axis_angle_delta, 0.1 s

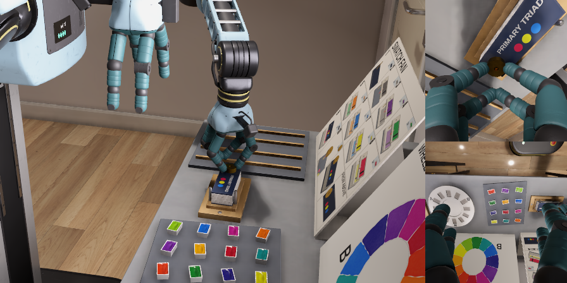R 366 -348 320, 0 0 -100, 0 100 0, 112, tips 19 -66 131, 19 66 131, -19 66 131, -19 -66 131. L 458 -60 59, -6 7 -100, -83 -55 1, 16, tips 19 16 129, 19 -16 130, -19 -5 126, -19 5 126. Base. Camera 579 -1092 611, -13 89 -44, 99 16 3

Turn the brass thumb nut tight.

right position: 0.0 0.0 0.0; index: 0.0 0.0 0.0
left position: 0.2 0.1 0.0; rotation: -0.03 -0.04 -1.00 8.5; gripper: 0.1; thumb: -0.1 -2.7 -1.4; index: 0.3 4.4 -3.6; middle: 0.0 3.0 -2.4; ring: 0.0 -3.0 -2.4
base: 0.0 0.0 0.0
